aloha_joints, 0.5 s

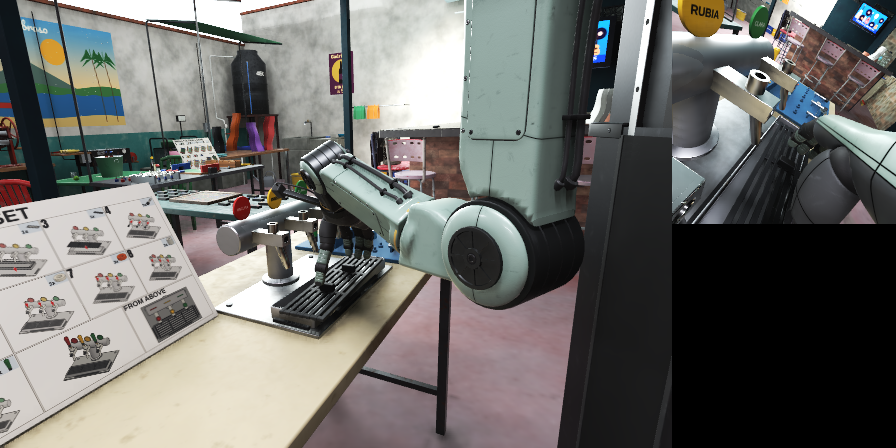R joints 55 -7 112 -28 -78 59, 266 -401 854, 11 -7 -99, -37 -93 2, 115, tips 19 -24 141, 27 136 143, 5 137 143, -16 137 139. Torso joints 720. Base. Camera 208 376 1149, 7 -96 -25, -100 -6 -4
[0.952, -0.131, 1.960, -0.494, -1.358, 1.025, 1.00, 0.019, -0.024, 0.141, 0.027, 0.136, 0.143, 0.005, 0.137, 0.143, -0.016, 0.137, 0.139, 0.720, 0.000, 0.000, 0.000]

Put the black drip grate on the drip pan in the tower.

[0.945, -0.136, 1.920, -0.509, -1.324, 1.052, 1.00, 0.019, -0.024, 0.141, 0.027, 0.135, 0.143, 0.005, 0.136, 0.144, -0.016, 0.138, 0.139, 0.720, 0.000, 0.000, 0.000]
